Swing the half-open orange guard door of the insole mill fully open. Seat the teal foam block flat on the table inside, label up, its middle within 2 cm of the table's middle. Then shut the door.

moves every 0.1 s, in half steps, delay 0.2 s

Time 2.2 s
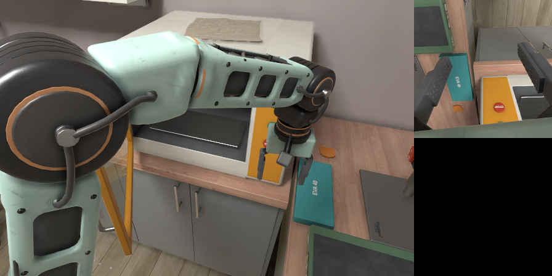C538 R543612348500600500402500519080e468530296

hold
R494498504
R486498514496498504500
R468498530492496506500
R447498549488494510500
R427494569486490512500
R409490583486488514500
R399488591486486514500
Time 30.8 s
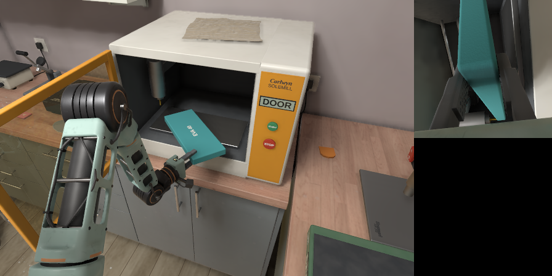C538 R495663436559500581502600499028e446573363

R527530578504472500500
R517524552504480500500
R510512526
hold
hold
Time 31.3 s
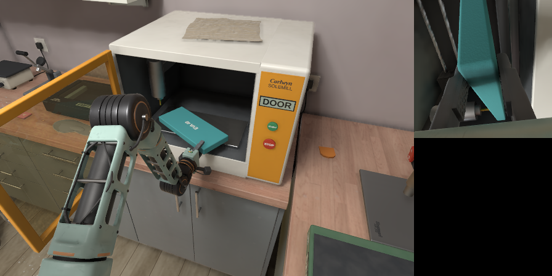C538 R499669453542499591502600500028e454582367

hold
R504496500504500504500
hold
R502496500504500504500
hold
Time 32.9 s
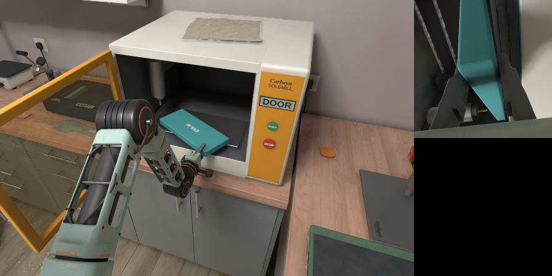C538 R500674453542500591500600500028e456586369

R500498498
R502498496500500500520
R500498498500500500500
hold
hold
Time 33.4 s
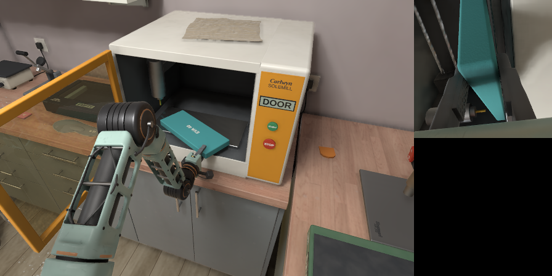C538 R501675453542500591500600500028e456588369

R498498502
hold
R498500498
R498500490
R492500480
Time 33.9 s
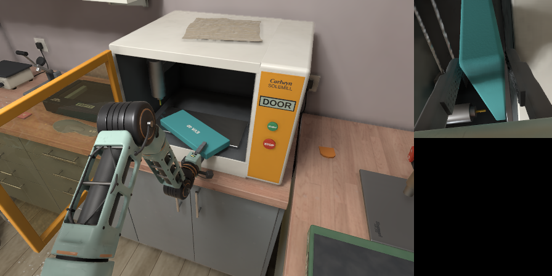C538 R500675453542500591500600500049e456588370

R488500470
R482498462
R481498456
R482498460
R486500470
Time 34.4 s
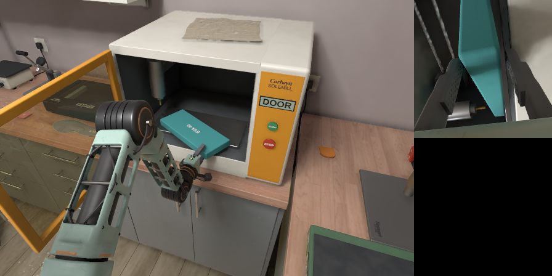C538 R498675448542500591500600500049e454586369

R492498480
R496494488
R498484492
R498474492
R498468494e504470484
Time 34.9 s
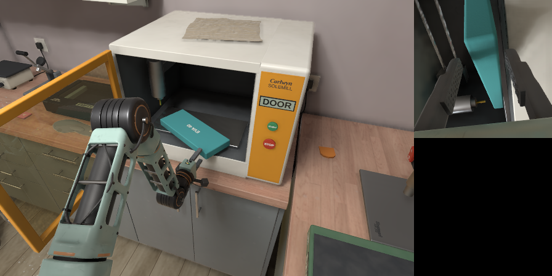C538 R496675443542500591500600500049e453584369

R502466498
R510470510500502500500
R518480522500504500500
R524488532500506500500
R530494538500508500500
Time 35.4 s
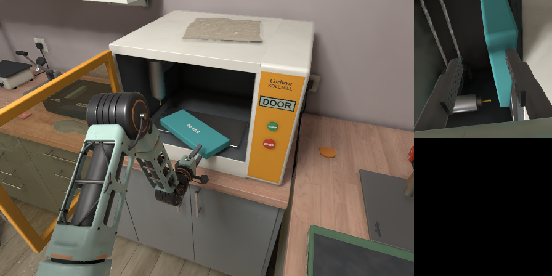C538 R496669443542500591500600500049e454579366

R536496542500512500500
R539498544500512500500
R540498542500514500500
R539500544500514500500
R541502546500514500500
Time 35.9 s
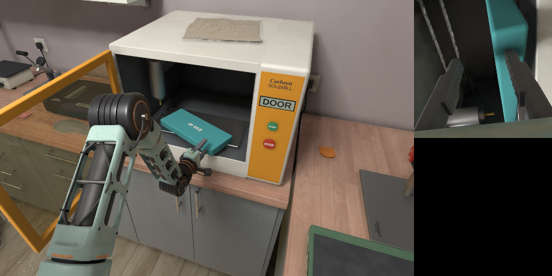C538 R502668450547500588500600500048e454581366

R543500547500514500500
R541500544500514500500
R540500542500514500500
R534500538502512500500
R524500532502512500500
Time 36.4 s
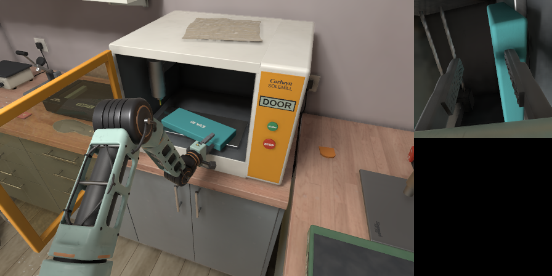C538 R511668460557501582500600499047e455586369

R518500524500510500500
R512500516
R506502508500504500500
hold
R502500504
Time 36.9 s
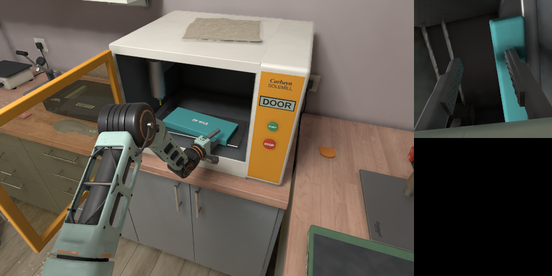C538 R515668465563500578500600500048e455589370

hold
hold
R502500504
R502500508500498500500
R504500514500494500500
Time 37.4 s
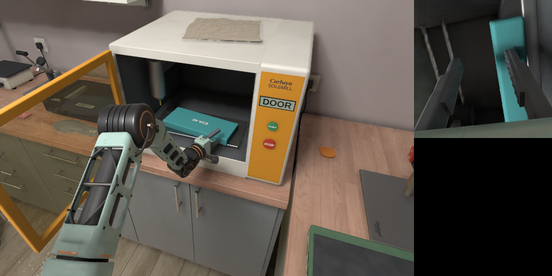C538 R516668465564500577500600500047e455590371

R504500524500490500500e518508502
R506500530500488500500
R506498534500488500500
R506498532500488500500
R506498528500488500500
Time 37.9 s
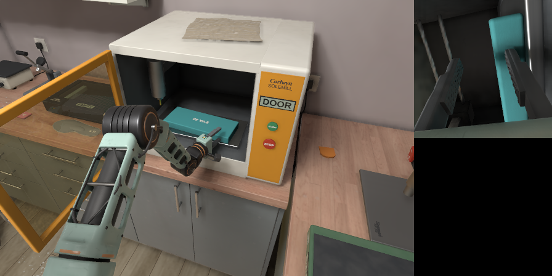C538 R517668469560500580500600500048e457591371

R504500520500490500500
R502498514
R502498508502496500500
R500498502
R496500496
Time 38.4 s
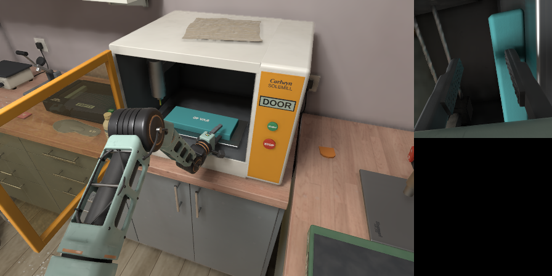C538 R517668474554500584500600500048e460593371

R492500488
R484500476
R480498468
R482498470
R486498476
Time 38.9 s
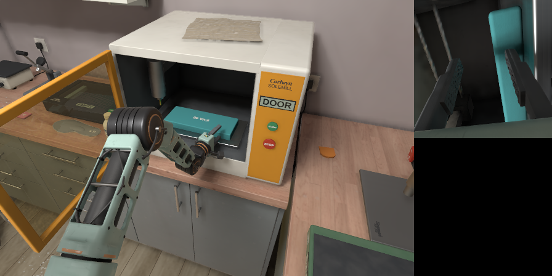C538 R516668472554500584500600500049e460592371

R490498486
hold
hold
hold
hold
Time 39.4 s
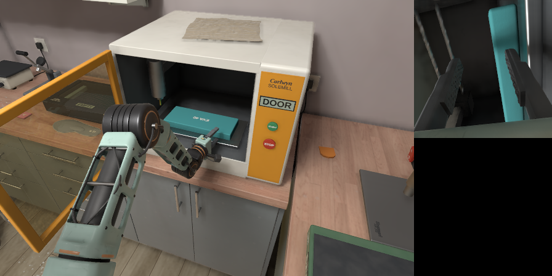C538 R513668468554500584500600500049e458589370

hold
R492492498496498502500
R480482498494494504500
R460460496488488510500
R440442493484482516500
R424420493480478520500e491386436
R412408491476476522500e491378422
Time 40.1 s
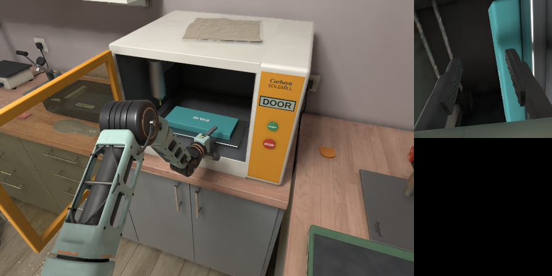C538 R511665468551504586498600497049e457585368

R406398491476476522500e489378412
R404394491476476520500e487386408
R404392491478478520500e487398408
R406392491478480518500
R406392489478480518500
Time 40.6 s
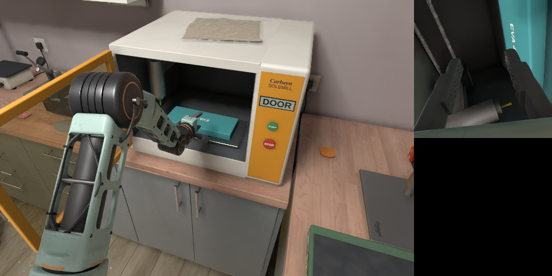C538 R493647467535524591485597480049e455560353

R404390489478480516500
R404390487480482516500
R404390487480482514460
R402392487480482514460
R400394487480484512460
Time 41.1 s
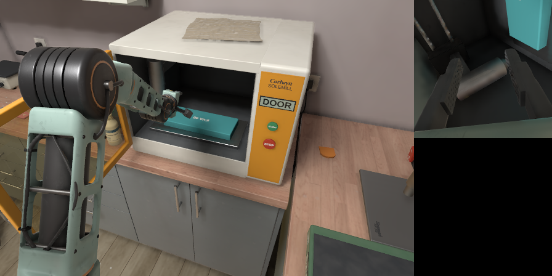C538 R473624465518542589477590462049e451544335

R398396485480484512500
R396398485480486512460
R394400483478486510472
R392404483478486510500
R388410481478488508500
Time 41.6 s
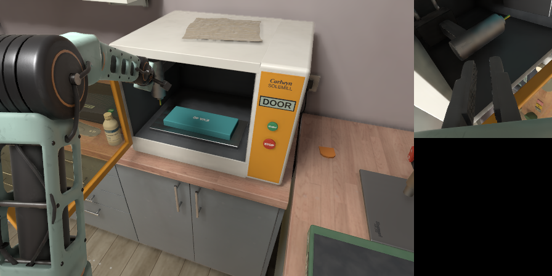C538 R452602462503555583475581447005e445537323

R384414479478488508500
R380420475476490506500
R376428471476490504500
R372444471472492502500e452516523
R368462470470494498500
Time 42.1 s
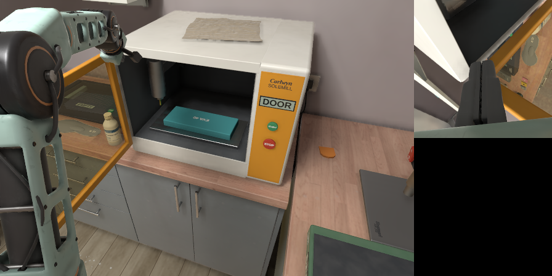C538 R429583458492568573476570433000e439535320

R370486465466496494500
R380510459462500490500
R408544459460504484500
R438568461460506480500
R472576464466508480500
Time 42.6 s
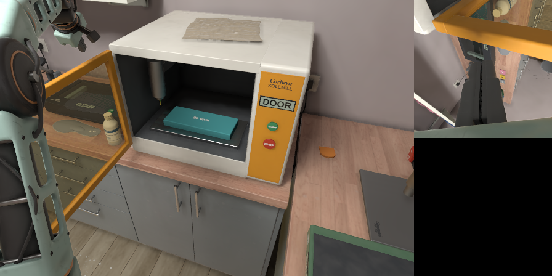C538 R402576451491583556480553418000e428540326

R498570468474508482500
R522550472482506488500
R536532478
R544514483
R548504485498500498500
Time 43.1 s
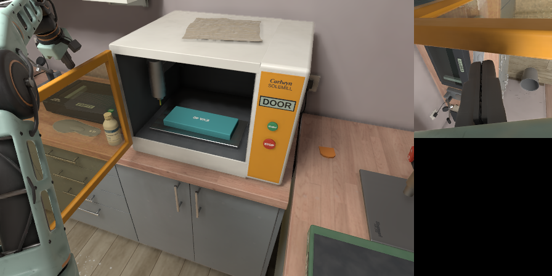C538 R395590444505593536481536409000e420546333

R552500487
R550500489
R548500489
R546498491
R548498491
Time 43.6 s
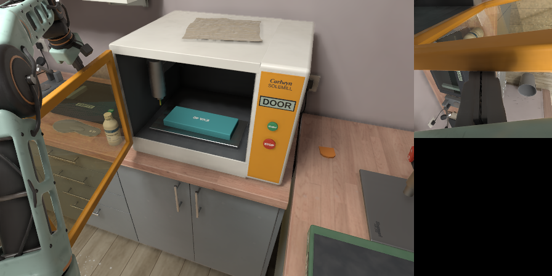C538 R405592441507594533481534408000e424543330

R550498491
R554498491
R554498489
R556498489500502500500
R560498489
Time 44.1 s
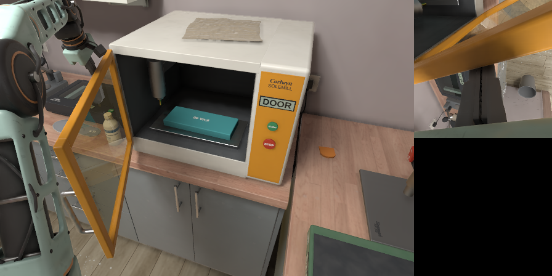C538 R415592439507594533481534408000e429540327

R562500487
R568500485500502500500
R574498483
R580498481502504500500
R588498481
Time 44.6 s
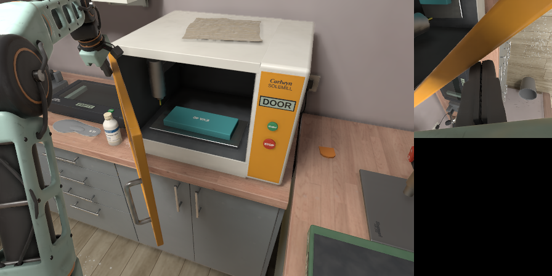C538 R427592437507594533481534408000e434537323

R598500479502504500500
R608500479500504500500
R618498479500504500500
R626498481500504498500
R634498484502506498500
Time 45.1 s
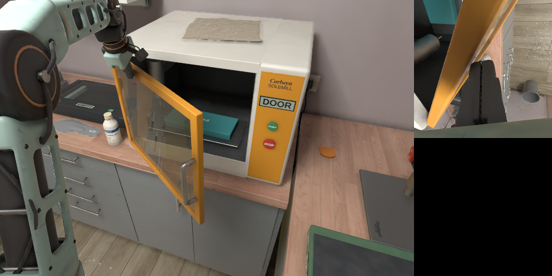C538 R446592433508594534478535409000e440534318

R640498488
R644500490502506500500e532506512
R646500496502506500500
R646500500502506500500
R646498506502506498500
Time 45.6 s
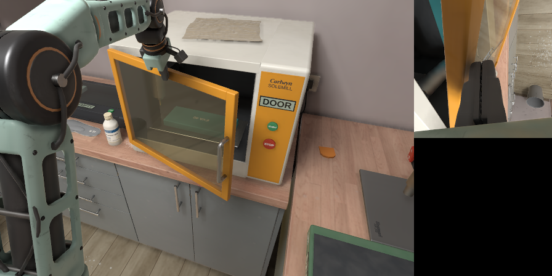C538 R474592430509593535475536410000e447534317

R646498508500506498500
R642500514500506498500
R632500518502506500500
R612500519502506500500
R588498519
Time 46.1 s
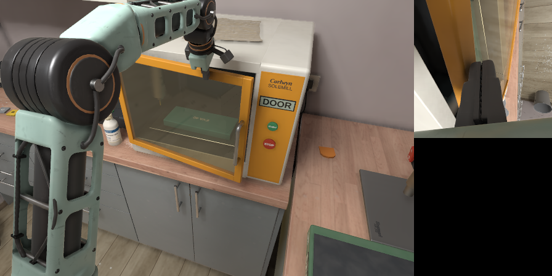C538 R505592431511593535472536411000e457539325

R558496519
R534500524
R520500524
R514500518
R508498512
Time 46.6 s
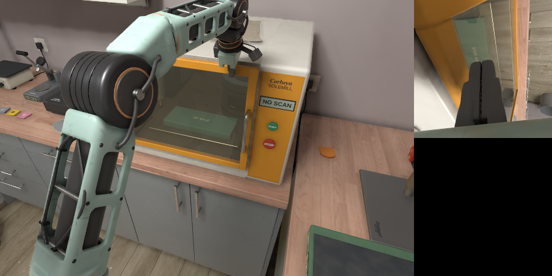C538 R522592436512593535469537412000e467546334

R504500510
hold
R498498506
hold
hold
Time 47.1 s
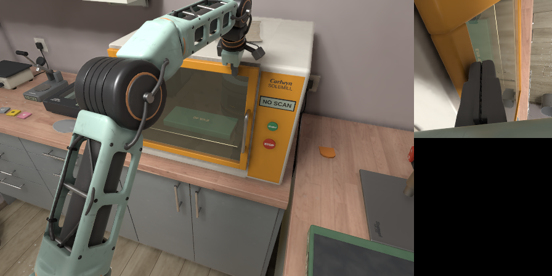C538 R524592438512593535469537412000e469549337

R496496498
R492494488
R486488470
R481480450502500500540
R477466434502500500540
R475458426500500500540
